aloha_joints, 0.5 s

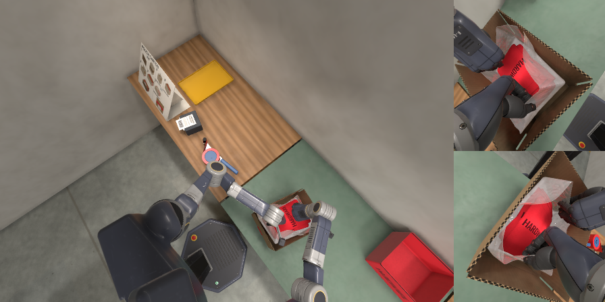R joints 1 66 -70 39 72 -85 -139, 586 -29 150, 47 5 -88, -87 18 -46, 0, tips 13 40 125, 22 49 125, 4 49 126, -12 47 121, -28 49 109. L joints 23 52 -85 91 47 -84 48, 408 9 157, -44 7 -90, -85 29 44, 0, tips 16 -41 125, 20 -52 126, 5 -48 126, -13 -48 122, -28 -49 109. Torso joints 702. Base. Camera 262 87 1266, 14 31 -94, 86 -51 -4
[0.397, 0.915, -1.489, 1.583, 0.816, -1.459, 0.845, 0.00, 0.016, -0.041, 0.125, 0.020, -0.052, 0.126, 0.005, -0.048, 0.126, -0.013, -0.048, 0.122, -0.028, -0.049, 0.109, 0.018, 1.152, -1.223, 0.676, 1.256, -1.478, -2.421, 0.00, 0.013, 0.040, 0.125, 0.022, 0.049, 0.125, 0.004, 0.049, 0.126, -0.012, 0.047, 0.121, -0.028, 0.049, 0.109, 0.702, 0.000, 0.000, 0.000]

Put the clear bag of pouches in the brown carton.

[0.398, 0.817, -1.570, 1.460, 0.721, -1.304, 0.825, 0.00, 0.016, -0.058, 0.119, 0.020, -0.041, 0.122, 0.004, -0.043, 0.124, -0.013, -0.048, 0.122, -0.028, -0.049, 0.109, -0.078, 1.078, -1.224, 0.454, 1.262, -1.323, -2.551, 0.00, 0.016, 0.057, 0.119, 0.021, 0.041, 0.123, 0.005, 0.043, 0.124, -0.012, 0.047, 0.121, -0.028, 0.049, 0.109, 0.703, 0.000, 0.000, 0.000]
